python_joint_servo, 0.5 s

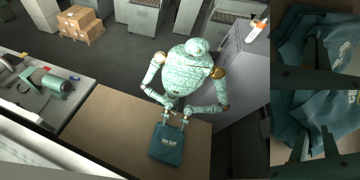R joints 37 18 -82 97 18 -87 13, 436 -15 92, 70 9 -71, 70 10 70, 24. L joints 34 39 -80 110 16 -84 19, 424 160 87, 71 2 -71, 71 -1 71, 2. Torso joints 454. Base. Camera 969 -126 1283, -55 -20 -81, -38 93 2
right.servo_j([0.640, 0.306, -1.426, 1.695, 0.312, -1.524, 0.232])
right.gripper.move(0.024)
left.servo_j([0.588, 0.679, -1.405, 1.915, 0.273, -1.461, 0.336])
left.gripper.move(0.002)
torso.move(0.454)
base.move(0.000, 0.000, 0.000)

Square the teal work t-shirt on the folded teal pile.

right.servo_j([0.631, 0.311, -1.428, 1.702, 0.305, -1.526, 0.237])
right.gripper.move(0.009)
left.gripper.move(0.000)
